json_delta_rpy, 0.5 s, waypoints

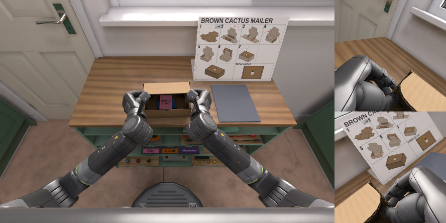R 491 -94 907, 72 45 -53, 57 -82 6, 6, tips 15 36 125, 20 60 126, 4 56 125, -12 54 120, -27 53 109. L 482 100 908, 76 -38 -52, -48 -87 -6, 2, tips 15 -38 125, 21 -57 127, 5 -52 124, -12 -53 121, -28 -50 109. Base. Head 0 55. Camera 73 0 1400, 56 0 -83, 0 -100 0

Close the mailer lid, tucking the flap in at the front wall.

{"right": {"position": {"x": -2.1, "y": -3.3, "z": 1.8}, "rotation": {"roll": 0.0, "pitch": 0.0, "yaw": 0.2}, "grip": 0.22, "thumb": {"thumb_x": 0.0, "thumb_y": -8.5, "thumb_z": -0.3}, "index": {"index_x": 1.1, "index_y": 6.9, "index_z": -0.9}, "middle": {"middle_x": 0.0, "middle_y": 10.4, "middle_z": 0.3}, "ring": {"ring_x": -0.5, "ring_y": 12.8, "ring_z": 1.0}, "little": {"little_x": 0.0, "little_y": 15.4, "little_z": 0.0}}, "left": {"position": {"x": -0.2, "y": -1.6, "z": -0.9}, "rotation": {"roll": 0.0, "pitch": 0.2, "yaw": -0.4}, "grip": 0.00, "thumb": {"thumb_x": 0.6, "thumb_y": -7.0, "thumb_z": -2.1}, "index": {"index_x": -0.8, "index_y": 11.4, "index_z": -4.1}, "middle": {"middle_x": 0.0, "middle_y": 0.9, "middle_z": -0.6}, "ring": {"ring_x": 0.0, "ring_y": -0.2, "ring_z": 0.4}, "little": {"little_x": 0.0, "little_y": -0.5, "little_z": 0.0}}, "base": {"forward": -0.2, "left": 0.7, "turn_left": 0.0}}
